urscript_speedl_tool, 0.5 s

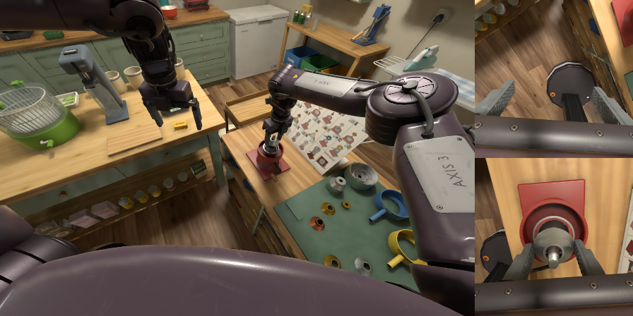R 159 522 475, 0 100 0, 88 0 47, 57. L -171 318 355, 0 100 0, 99 0 -12, 110. Base. Camera 692, 0 81 58, 100 0 0

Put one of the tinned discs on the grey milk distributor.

speedl(in_tool([-0.001, -0.001, 0.066, 0.00, 0.00, 0.00]), a=5) # right
rq_move(144) # right
speedl(in_tool([0.000, 0.000, 0.000, 0.00, 0.00, 0.00]), a=5) # left
rq_move(0) # left
set_base([0.000, 0.000, 0.000])
